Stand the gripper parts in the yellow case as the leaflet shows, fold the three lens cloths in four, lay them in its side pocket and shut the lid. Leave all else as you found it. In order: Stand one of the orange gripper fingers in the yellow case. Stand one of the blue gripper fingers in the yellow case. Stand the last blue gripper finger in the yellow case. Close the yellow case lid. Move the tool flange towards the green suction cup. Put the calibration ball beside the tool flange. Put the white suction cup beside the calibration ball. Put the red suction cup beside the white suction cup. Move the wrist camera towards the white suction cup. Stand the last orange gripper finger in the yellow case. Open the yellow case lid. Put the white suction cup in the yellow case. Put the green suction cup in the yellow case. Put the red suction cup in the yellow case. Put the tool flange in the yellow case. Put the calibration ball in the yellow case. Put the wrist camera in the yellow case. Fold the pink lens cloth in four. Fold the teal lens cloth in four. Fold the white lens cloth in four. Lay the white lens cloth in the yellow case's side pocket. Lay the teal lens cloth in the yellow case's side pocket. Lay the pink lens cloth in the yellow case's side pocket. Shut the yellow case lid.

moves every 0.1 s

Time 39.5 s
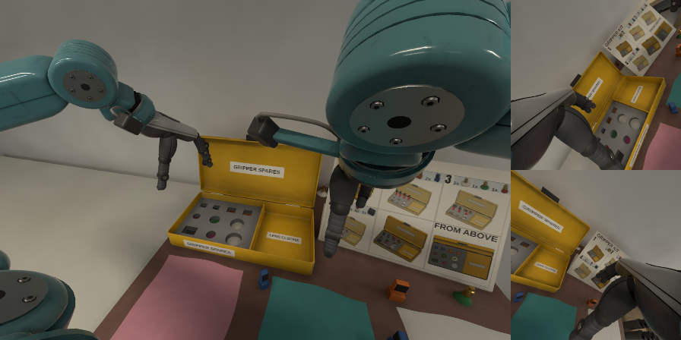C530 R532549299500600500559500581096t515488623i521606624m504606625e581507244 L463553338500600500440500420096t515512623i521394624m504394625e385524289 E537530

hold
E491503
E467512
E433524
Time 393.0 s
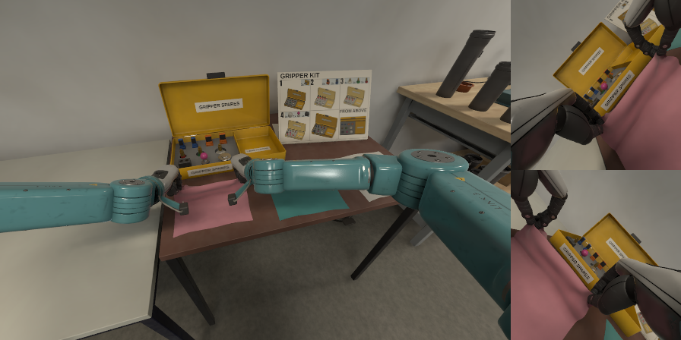C541 R488605358490593535457465583000t515545622i517557625m504553623e576559311 L442605346491593535504536407000t513455622i521446625m503448623e394536267 E486541

R504503483511500502500 L502503483511500503500
R504505483511500503500 L502505483510500503500e495512496
R504506483511500503500 L502507483510500503500e498514498
R504508484511501503500 L503508483511500503500e498516498
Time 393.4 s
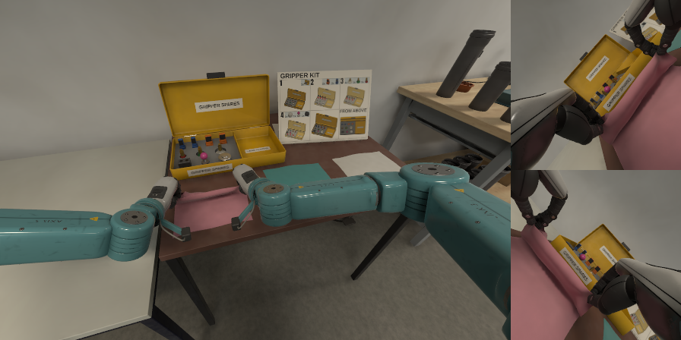C541 R490607351486586549459450576000t515545622i517557625m504553623e579565309 L443607339487586549502550413000t513455622i521446625m503448623e392542265 E486541

R503509484511501503500 L502509484511500503500
R503510485510500502500 L502510485510500503500
R504511487509500502500 L502511487509500503500
R503510489509500502500m501494497 L502510488508500503500e501522497
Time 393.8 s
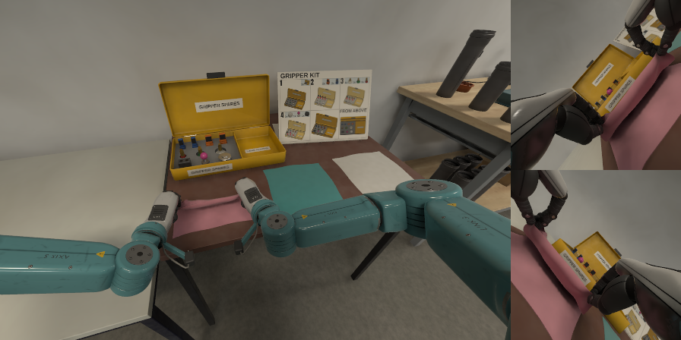C541 R491610345483578561461438568000t515545622i517556625m504553623e580572305 L444610333484577561500562422000t513455622i521446625m503448623e392549265 E486541

R502508491507500502500 L502509490507500502500e500521495
R501506493505500501500 L501506493505500501500e500516495
R501503496m500494497 L500503497e500509497
R501502499 L500502499501500501500
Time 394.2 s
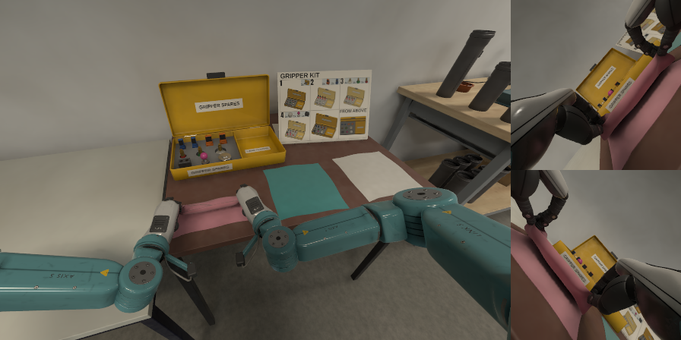C541 R491612343482573566462433564000t515544622i517556625m504553623e580576303 L445612331483573566499567426000t513455622i521446625m503448623e392556263 E486541

hold
hold
hold
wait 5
R501503496502500501500 L500504496501500501500
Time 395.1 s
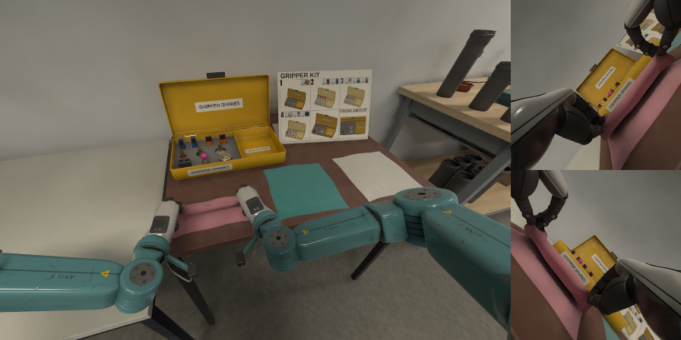C541 R491612343482573566462433564000t515544622i517556625m504553623e581576303 L445612331483573566499567426000t513455622i521446625m503448623e392557263 E486541

R502506491503500501500 L501507492502500501500
R503508489504499501500e501505496 L503508489503500501500
R503508489 L503508489503500501500
R503508490502500500500 L503509489
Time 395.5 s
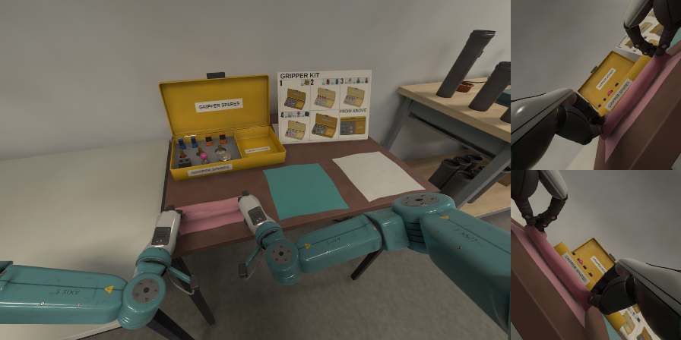C541 R492615339481570569462430561000t515544622i517556625m504553623e581578302 L446615327482570569498570429000t513455622i521446625m503448623e393561262 E486541

R503508490 L502508490
R502505494 L501505494
L500502498
hold
hold
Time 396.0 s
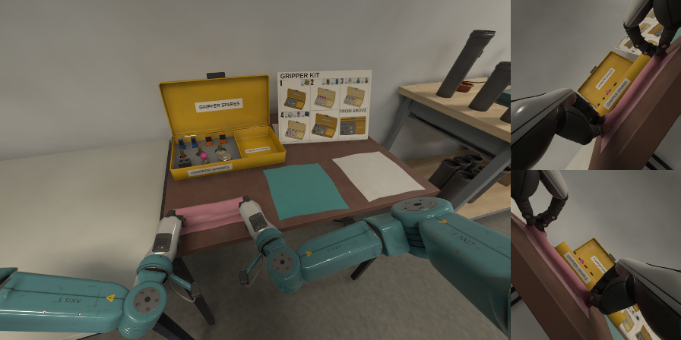C541 R493617337481569569462430560000t515544622i517556625m504553623e581580301 L447617324482570569498570429000t513455622i521446625m503448623e393563262 E486541

L500499499i499520491
R501499499t503516492i503486494m500498499 Lt505485493i499513494m501502499
R501498499t501498499i504498499m500506501 L500498500t503503500i500499499m501494501
R500498499t500486502i503508501m500512502 L500498500t502515502i501490500m500488502
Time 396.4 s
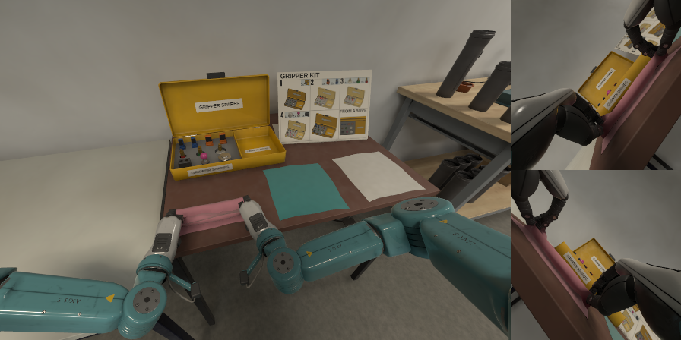C541 R493617336481569569462430560000t517542622i520556624m504556624e581580301 L447617324482570569498570429000t513457622i521444625m504444624e393563262 E486541

R500498500t498484502i502510501m500512502 L500498499t502517502i501489500m500488501
R500498499t499486502m500507501 L500498499t501514502i500490501m500492501
R500498499t500494500i500503500m500502500 L501498499t500506501i500496501m500497501
R500498499t500499500 Lt500501500
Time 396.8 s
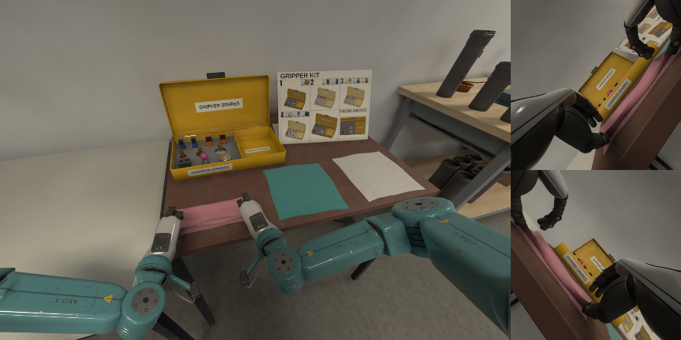C541 R493616336481569569462430560023t515528624i521566625m504566625e581580301 L447616324482570569498570429024t515473625i521434626m504434626e393562262 E486541

Li500501500
L500499500
hold
L500500500
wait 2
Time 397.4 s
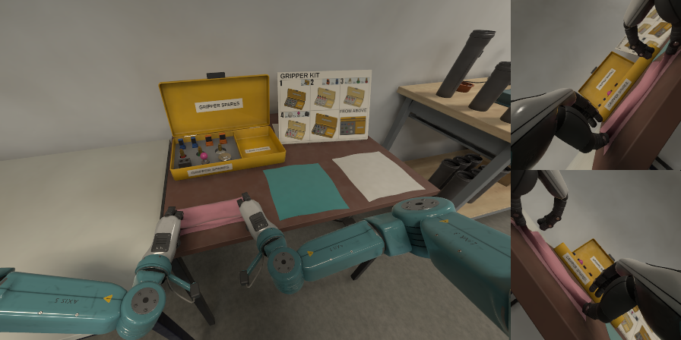C541 R493616336481569569462430560022t515528624i521565625m504565625e581580301 L447616324482570569498570429023t515472624i521435626m504434626e393562262 E486541

hold
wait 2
R500494499496500499500 L501493498497500499500
R500488498492500498500 L501487497493501498500
R500486499489500497500 L500486500489501497500
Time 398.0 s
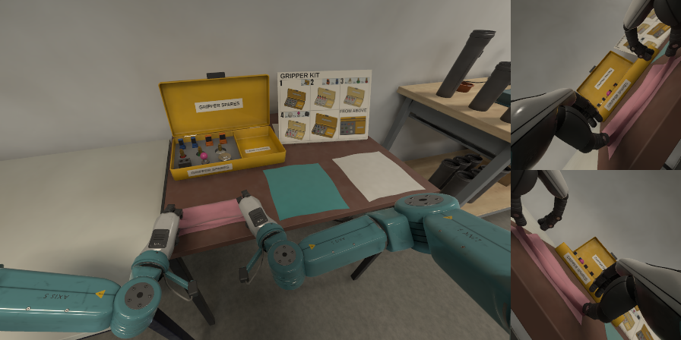C541 R493613335482575564461435565022t515528624i521565625m504565625e582578302 L447613323484575564498565424023t515472624i521435626m504434626e391560261 E486541

R500489503486500496500e501483510 L499490503486500497500
R499492506485500496500e499482511 L499492506485500496500
R498494507485500496500e498483509 L498493507485500496500
R497494507485500496500e497484508 L497494508485500496500
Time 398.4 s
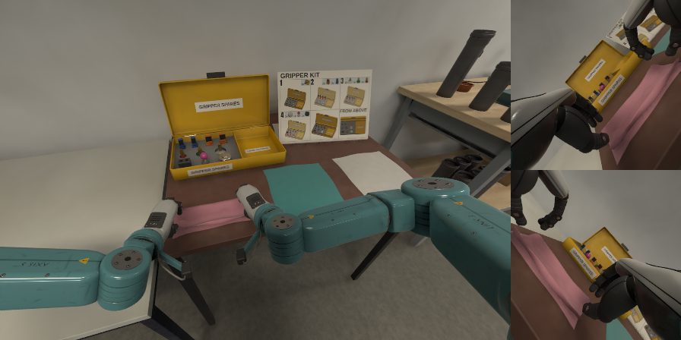C541 R493610337488588546458453578022t515528624i521565625m504565625e582571305 L447610325488588547501547412023t515472624i521435626m504434626e388551261 E486541

R498494508485500496500e497484508 L498495508485500496500
R498496508484500496500e496484508 L498495508485500496500
R498496509484500496500 L498495508485500496500
R497495508485500497500 L497495508485499496500
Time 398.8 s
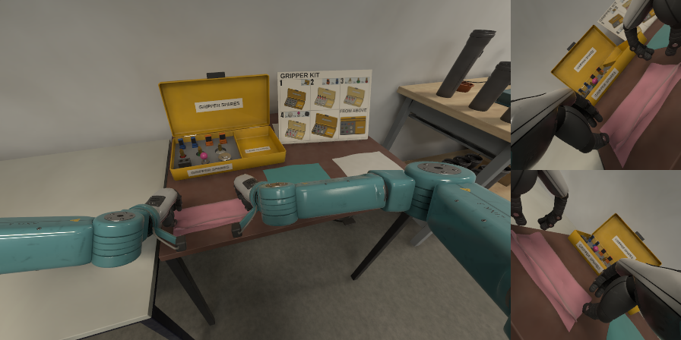C541 R492608340493597525456475586022t515528624i521565625m504565625e580564309 L446608327494596526504526404023t515472624i521435626m504434626e388543261 E486541

R498495508485500497500 L498495508485500496500
R498496508486500496500 L498496508486500496500
R499497507488500496500 L498496507488500497500
R499497505491500498500 L499497505490500497500
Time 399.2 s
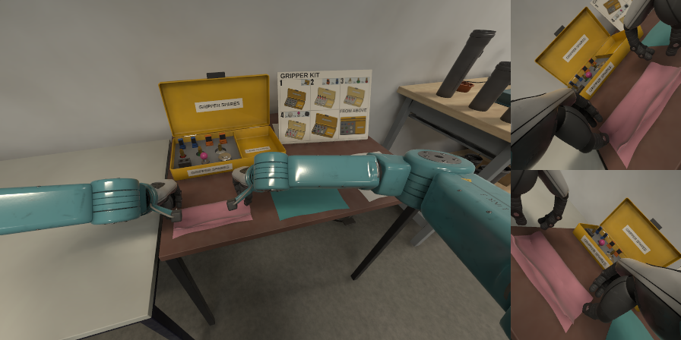C541 R492607342498600506455494589022t515528624i521565625m504565625e578559311 L446606330499600507504507400023t515472624i521435626m504434626e389537262 E486541

R499498504493500499500 L500498503493500498500
L500499502
hold
hold
hold
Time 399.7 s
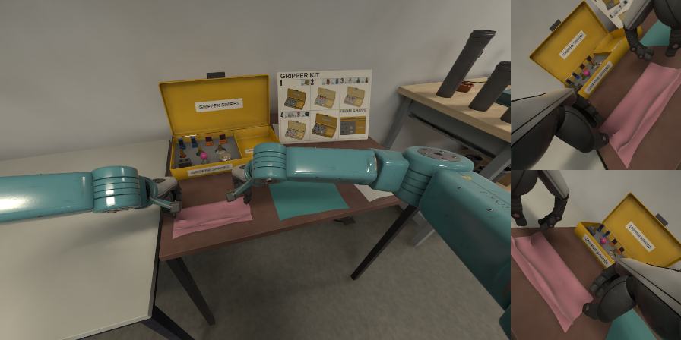C541 R491606342499600502455498589022t515528624i521565625m504565625e576558312 L446606330500600503505503400023t515472624i521435626m504434626e390536263 E486541

hold
R500500500
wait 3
R501507493 L501508494499500500500
R503514487 L503515489e501505501
R504518484499500499500 L504519487
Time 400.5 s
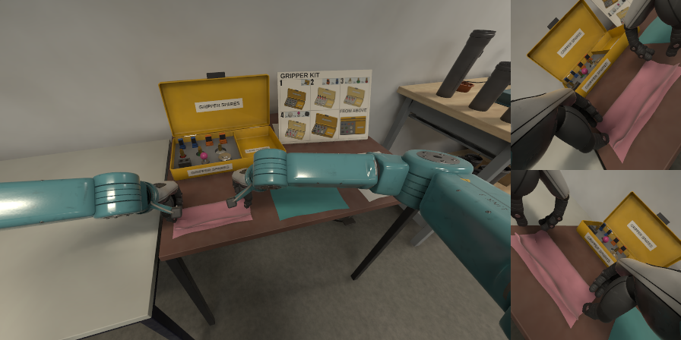C541 R492609340499600502455498589022t515528624i521565625m504565625e577560311 L446609328500600502505502400023t515472624i521435626m504434626e390537263 E486541

R503518486e502507497 L504519488
R502521490e501508497 L502521490
R502520494e501509497 L501520495
R501514497 L501513498
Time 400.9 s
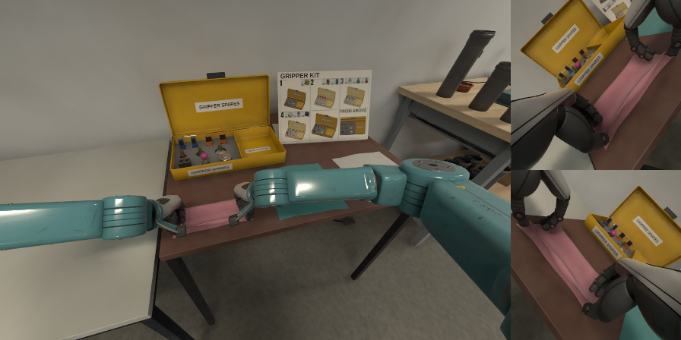C541 R493618335500600501455499589022t515528624i521565625m504565625e578564310 L447618324500600502505502400023t515472624i521435626m504434626e390542263 E486541

hold
hold
Lm500501499
L500500500499499500500
